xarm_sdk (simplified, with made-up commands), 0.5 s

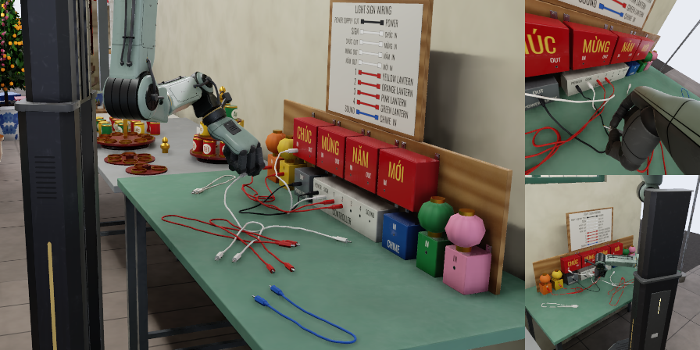R 299 238 102, 11 23 -97, 77 -64 -7, 0, tips 19 44 128, 25 66 132, 8 54 75, -14 52 67. Base. Camera 313 -1598 546, 1 97 -23, 100 -1 2
arm.set_servo_cartesian([299.1, 238.4, 102.4, -176.1, -14.5, 49.1])
arm.set_gripper_position(0)
arm.move_thumb(18.8, 44.5, 127.7)
arm.move_index(24.8, 65.7, 131.7)
arm.move_middle(8.4, 54.0, 75.5)
arm.move_ring(-13.6, 52.3, 67.2)
base.move(0.0, 0.0, 0.0)

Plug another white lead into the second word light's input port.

arm.set_servo_cartesian([262.1, 260.5, 61.0, -179.4, -13.4, 71.5])
arm.set_gripper_position(3)
arm.move_thumb(23.2, 63.7, 115.9)
arm.move_index(29.6, 45.7, 117.7)
arm.move_middle(8.4, 54.0, 75.6)
arm.move_ring(-13.6, 52.3, 66.4)
base.move(0.2, 0.0, 0.0)
